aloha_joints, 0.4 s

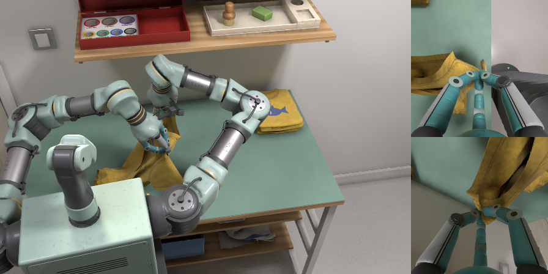R joints 102 51 -76 115 -138 124 115, 506 -257 1072, 38 -3 -92, 9 100 0, 0, tips 0 -2 147, 12 9 142, -4 7 148. L joints 96 -8 -69 100 -117 98 -75, 322 -232 1073, -4 -47 -88, -90 -36 24, 0, tips 0 5 148, 3 -5 147, -10 -7 147. Torso joints 315. Base. Camera -563 -117 1993, 69 -19 -70, -25 -97 1
[1.681, -0.147, -1.199, 1.743, -2.050, 1.712, -1.306, 0.00, 0.000, 0.005, 0.148, 0.003, -0.005, 0.147, -0.010, -0.007, 0.147, 1.787, 0.882, -1.329, 2.012, -2.402, 2.167, 2.008, 0.00, 0.000, -0.002, 0.147, 0.012, 0.009, 0.142, -0.004, 0.007, 0.148, 0.315, 0.000, 0.000, 0.000]

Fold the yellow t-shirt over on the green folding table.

[1.787, -0.143, -1.087, 1.680, -1.966, 1.734, -1.329, 0.27, 0.000, -0.024, 0.127, -0.027, 0.016, 0.117, 0.022, 0.013, 0.120, 1.967, 0.843, -1.343, 1.909, -2.358, 2.274, 1.894, 0.20, 0.000, 0.025, 0.128, -0.008, -0.004, 0.128, 0.027, -0.016, 0.118, 0.315, 0.000, 0.000, 0.000]
